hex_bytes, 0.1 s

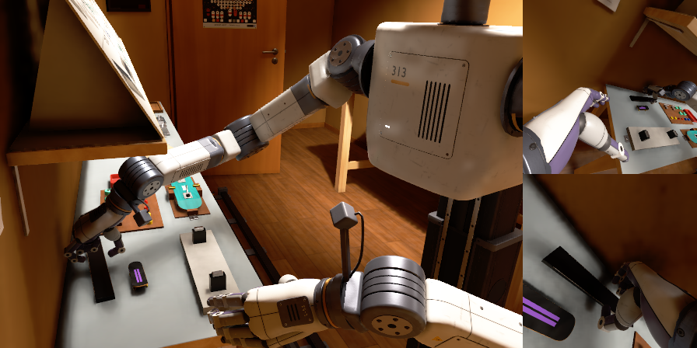R -349 525 830, -10 97 23, -90 1 -43, 28, tips 16 17 107, 16 77 108, 7 43 74, -10 40 66, -21 39 60. L -4 391 535, -31 47 82, 91 -11 41, 96, tips 15 12 123, 21 -106 124, 4 -106 125, -13 -107 122, -28 -104 102. Base. Camera 1347, 1 36 93, 100 -2 0

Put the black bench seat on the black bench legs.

7FB8018037F97F9806B4E800800800800800800800800800800800800800800800800800800800800800000800800800800800800800800800800800800800800800800800800
